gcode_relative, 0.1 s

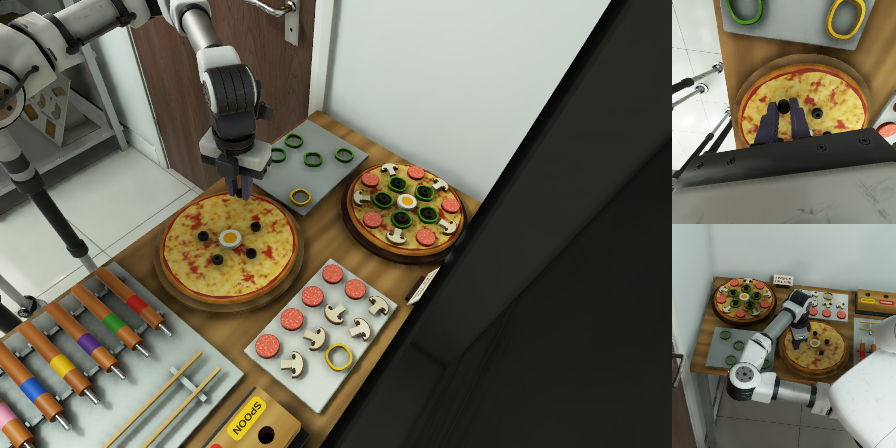R 627 -72 76, -1 0 -100, 91 -41 -1, 17. Base. Camera 669 -612 674, 17 59 -79, 98 -14 11

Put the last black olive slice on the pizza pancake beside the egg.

G91 G1 X-7.6 Y-8.6 Z-2.0 A0.0 B0.0 C0.0 S15.6
